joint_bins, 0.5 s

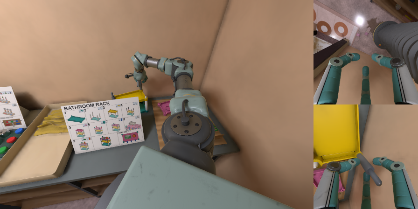R joints 75 79 -76 71 -134 83 -136, 474 -717 217, 26 -33 -91, 25 -89 39, 37, tips 0 -24 146, 24 14 146, -22 16 146. L joints 110 73 -81 136 -114 133 -72, 299 323 361, 0 0 -100, 0 -100 0, 34, tips 0 25 146, 21 -12 147, -21 -12 147. Torso joints 489. Base. Head -67 43. Camera 58 -78 680, 29 -68 -68, -92 -39 0

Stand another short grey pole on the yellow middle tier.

157 138 134 143 104 173 125 74 128 127 128 127 127 129 129 127 129 128 128 128 128 128 128 128 61 128 128 128 128 128 128 128 128 128 128 128 128 128 128 128
